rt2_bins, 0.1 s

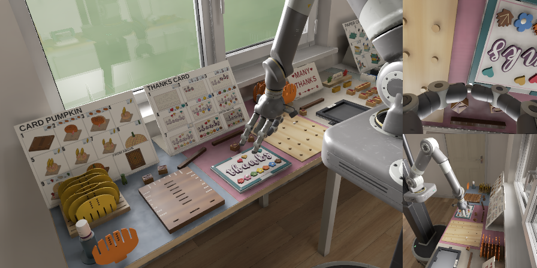R 528 20 67, 13 6 -99, -22 97 3, 4, tips 0 -16 158, 30 105 171, 0 12 160, -30 105 171. Base. Camera -277 681 701, 78 -37 -51, -48 -87 -10

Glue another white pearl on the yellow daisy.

0 112 145 128 128 128 130 255 128 128 128 128 128 128 128 128 128 128 128 128 128 128 128
